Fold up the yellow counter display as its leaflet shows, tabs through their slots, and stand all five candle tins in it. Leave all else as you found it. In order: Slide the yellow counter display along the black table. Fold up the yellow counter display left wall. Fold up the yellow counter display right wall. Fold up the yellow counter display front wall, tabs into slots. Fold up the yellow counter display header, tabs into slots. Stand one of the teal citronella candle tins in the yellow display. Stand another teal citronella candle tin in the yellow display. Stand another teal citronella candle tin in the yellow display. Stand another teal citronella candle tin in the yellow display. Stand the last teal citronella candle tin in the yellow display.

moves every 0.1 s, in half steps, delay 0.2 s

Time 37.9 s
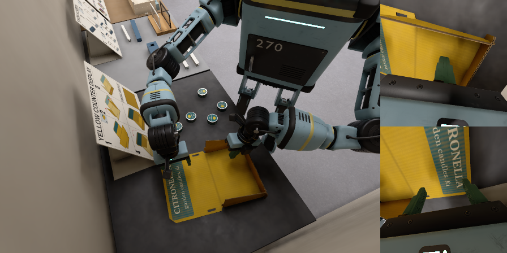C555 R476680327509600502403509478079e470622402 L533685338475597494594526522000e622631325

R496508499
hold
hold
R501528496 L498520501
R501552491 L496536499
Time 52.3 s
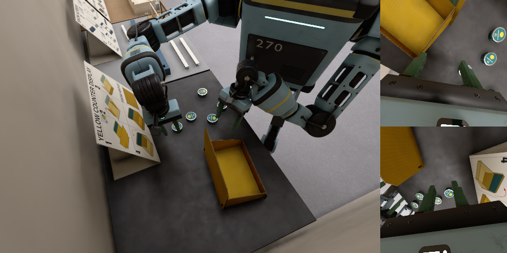C555 R476652350517598504404518479035e453607423 L527666367475594477433500574073e604652356

R501498504 B480491445
B476490436
B474489430
B474489428
B475489428
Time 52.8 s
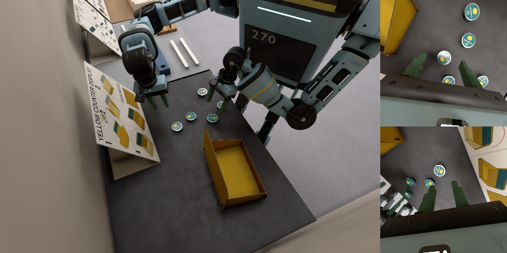C555 R464652383518598501402518497035e454607453 L517666390471594482448500585073e593652364

B476490432
B478491440
B482492450
B487494462
B492496477
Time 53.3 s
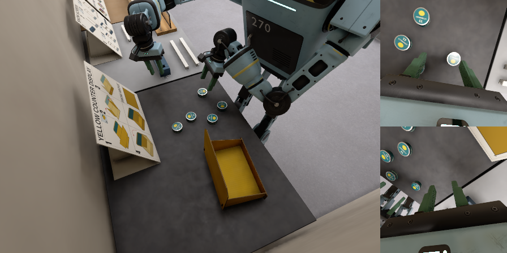C555 R458651433517598496404518523035e469607508 L511666426467594490472500596073e575652383

B497499491
hold
hold
hold
hold
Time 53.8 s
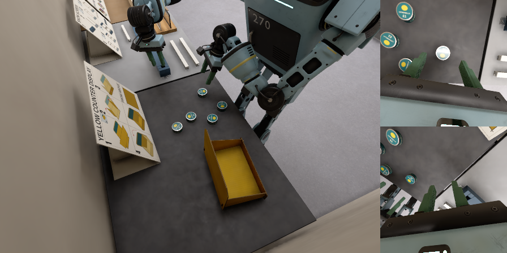C555 R458652440517598495405518527035e472607515 L511666431467594492476500597073e573652385

hold
hold
L500502500
L503514503
L506528504500502500500
L508536504
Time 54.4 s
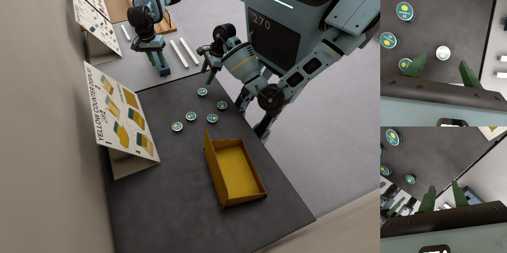C555 R458652440517598495405518527035e472607515 L511666431467594492476500597073e573652385

L508534504500502500500
L506520504
hold
L500500500
hold
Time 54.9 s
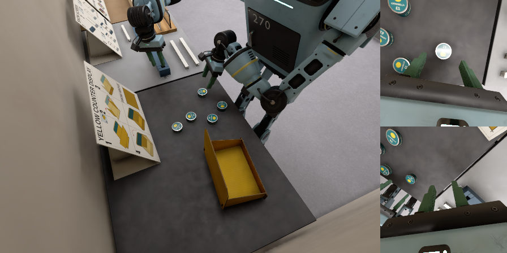C555 R458652440517598495405518527035e472607515 L513674432467594492477500597073e577655385

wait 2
L484532497
L471566495
L477578493
L488570496
L496552499
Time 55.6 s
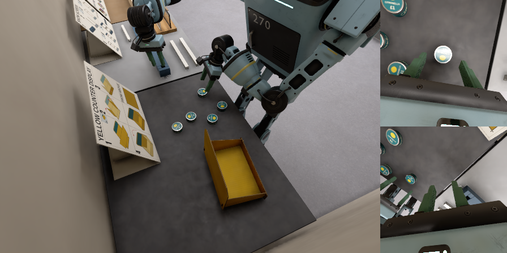C555 R458652440517598495405518527035e472607515 L509683431467594492477500597073e579656385

L500532500
L500514500
hold
hold
L500500500500500500468
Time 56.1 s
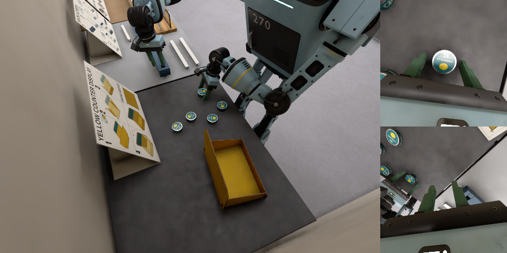C555 R458652440517598495405518527035e472607515 L508693431467594492477500597073e581658385

hold
hold
hold
hold
hold
L500500500500500500492
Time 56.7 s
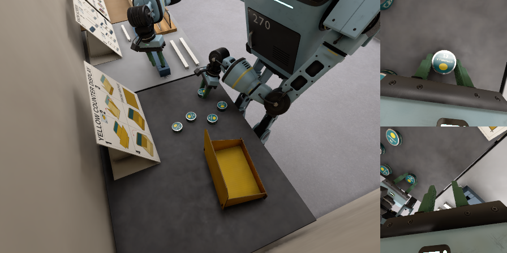C555 R458652440517598495405518527035e472607515 L508693431467594492477500597047e581658385

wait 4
L500486500e494494494
L503472495
L507460477
L515458451
L526462418
L533470390
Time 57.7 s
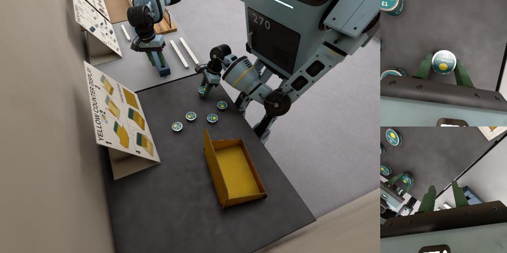C555 R458652440517598495405518527035e472607515 L510685426467594492477500597047e581656380

L536474379e552488409
L536474379e557482410
L536474379e560478415
L538476380
L538474378
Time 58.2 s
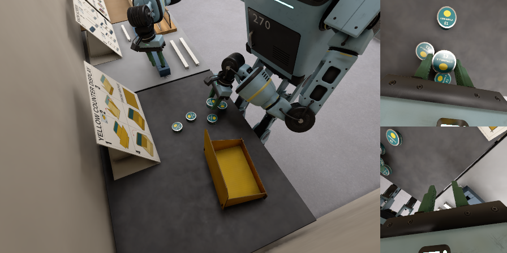C555 R458652440517598495405518527035e472607515 L519677395466594492477500597047e596653357

L538474378
L538474378
L538476378
L538476378
L538480378
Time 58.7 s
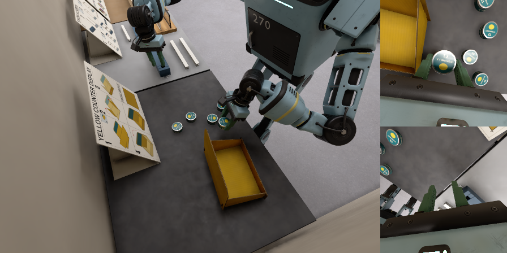C555 R458652440517598495405518527035e472607515 L530670362467594492478500597047e615644340

L538492378
L538504378e568452469
L538512380
L536516385
L529516410
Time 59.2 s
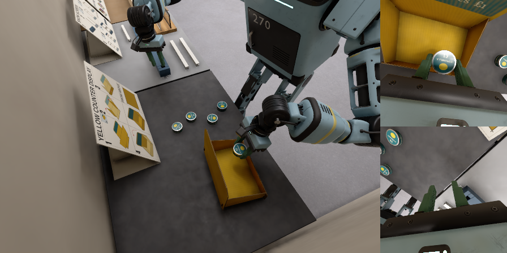C555 R458651440517598495405518527035e472607515 L540669329467594492478500597047e633631330

L519510437
L508504468
L503502491
hold
hold
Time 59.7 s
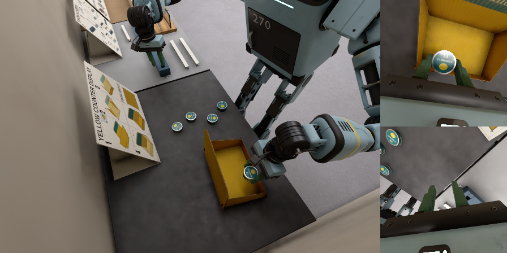C555 R458652440517598495405518527035e472607515 L544671315467594492477500597047e638628329

L470514493
L441532481
L425550476
L425562476
L451564485
L481556494
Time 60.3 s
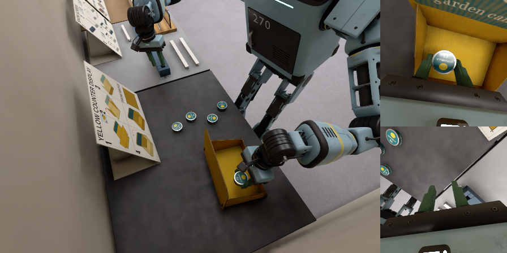C555 R458652440517598495405518527035e472607515 L532679310467594493477500597047e623634332

L499544498
L503532501500500500510
L500516500
L500506500
hold
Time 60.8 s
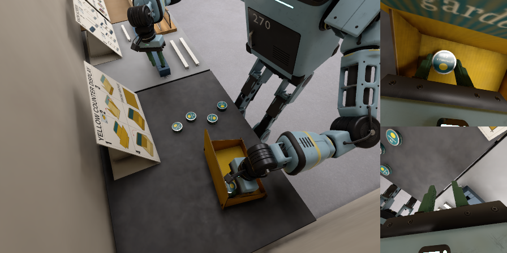C555 R458652440517598495405517527035e472607515 L528692309467594492477500597057e620638334

hold
hold
L500486500
L500466500
L499438503
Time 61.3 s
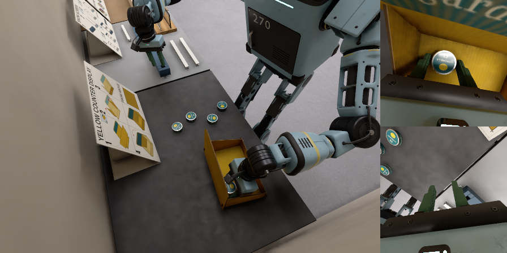C555 R458652440517598495405518527035e472607515 L528691309467594492477500597057e620638334

L500420513500500500504
L502424546
L505442578502500499506
L507462605
L508474621500500500504
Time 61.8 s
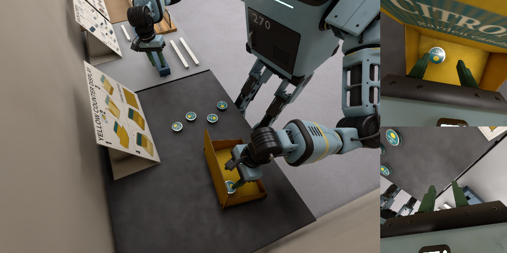C555 R458652440517598495405518527035e472607515 L529673318467594492477500597065e622634331

L507482630
L507484630500500500503
L509488630
L507492630e464530526
L507502630
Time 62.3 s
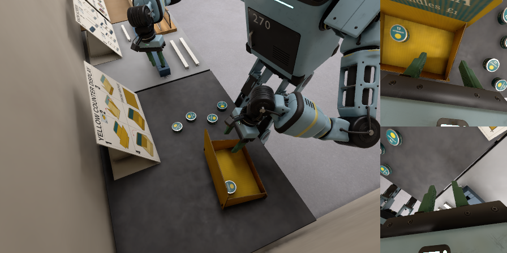C555 R458652440517598495405518527035e472607515 L531668349467594491477501597072e621638335

L508512628
L509518630
L507518630
L508518628
L508518621
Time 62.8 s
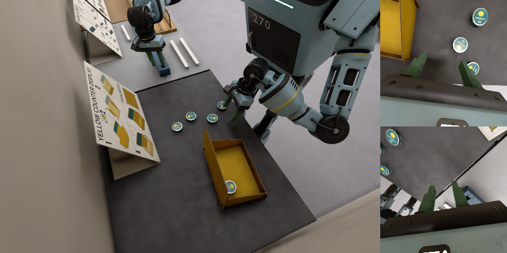C555 R458652440517598495405518527035e472607515 L533670384467594492477500597072e610649346

L507514597
L505510568
L502506533
hold
L500500500
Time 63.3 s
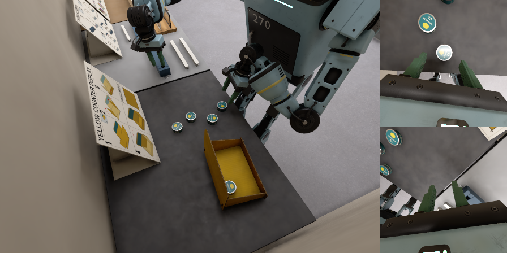C555 R458652440517598495405518527035e472607515 L535674409467594492477500597072e599658363

hold
L497506499
L486534496
L477564493e516502491
L480574492
L488568496
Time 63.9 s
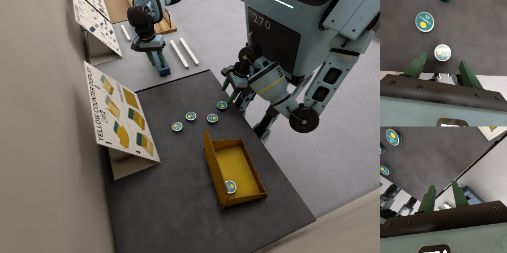C555 R458652440517598495405518527035e472607515 L533679409467594492477500597072e600658363

L496550499
L500532500
hold
L500504500
hold
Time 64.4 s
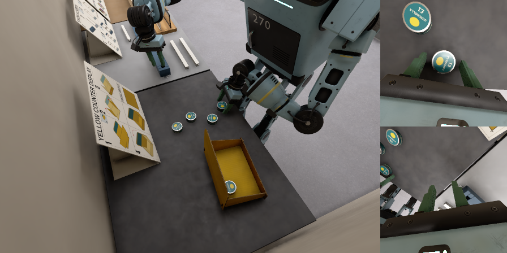C555 R458652440517598495405518527035e472607515 L531692408467594492477500597072e604659363

L500500500500500500469
hold
hold
hold
hold
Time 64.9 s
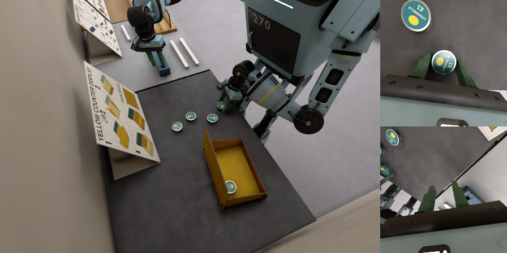C555 R458652440517598495405518527035e472607515 L531693408467594492477500597048e604660363

hold
L500500500500500500492
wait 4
L499486498
L500470494
L503454472
L507446443
L512446408e525464435
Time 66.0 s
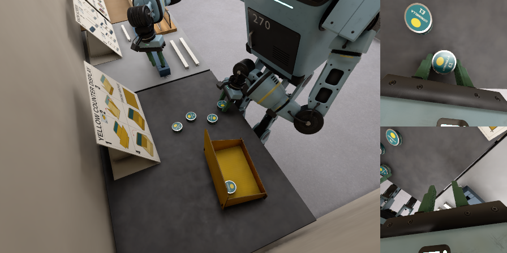C555 R458652440517598495405518527035e472607515 L531690407467594492477500597046e604659363

L515450386e541454421
L516454375e552450422
L515456373e557448429
L517458374500500500500e558444434
L515462373
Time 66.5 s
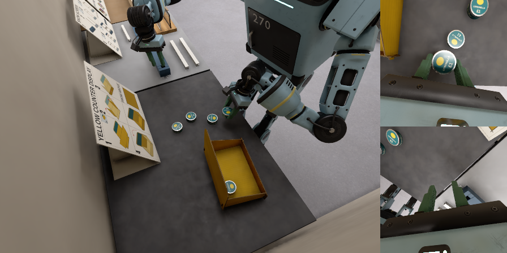C555 R458652440517598495405518527035e472607515 L534676383467594492477500597046e612649346

L515482373
L514502377
L514514403
L510516434
L505510465
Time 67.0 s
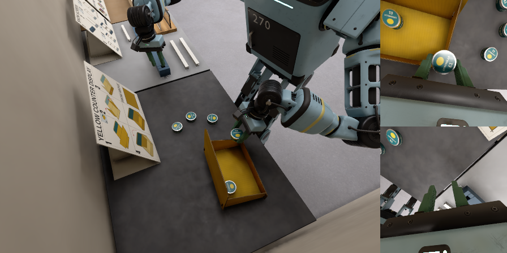C555 R458652440517598495405518527035e472607515 L538669349467594493477500597046e628635332

hold
hold
hold
L468514494
L437530487
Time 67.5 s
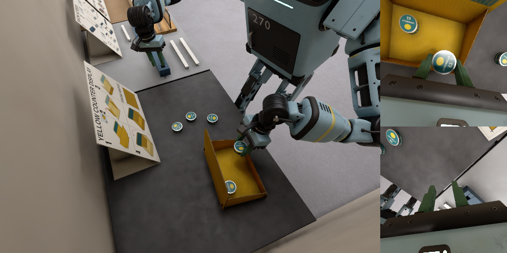C555 R458652440517598495405518527035e472607515 L539671340467594492477500597046e632633331

L418550483
L420562482
L448564490
L480558496
L500546500
